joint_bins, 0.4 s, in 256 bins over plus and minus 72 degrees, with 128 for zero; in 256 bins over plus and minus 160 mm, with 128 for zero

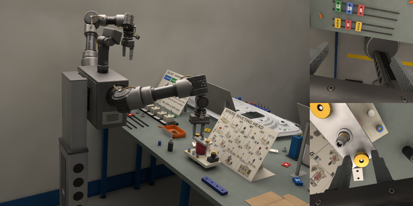R joints 113 35 -122 100 -69 16 80, 539 -293 142, 0 0 -100, -96 29 0, 35. L joints -7 147 25 102 -84 57 122, 389 420 461, 0 0 -100, 0 -100 0, 110. Torso joints 747. Base. Camera -649 -1840 961, 47 82 -32, 88 -47 7

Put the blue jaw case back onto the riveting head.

133 129 128 129 127 132 128 80 128 127 128 129 128 128 129 255 129 128 128 128
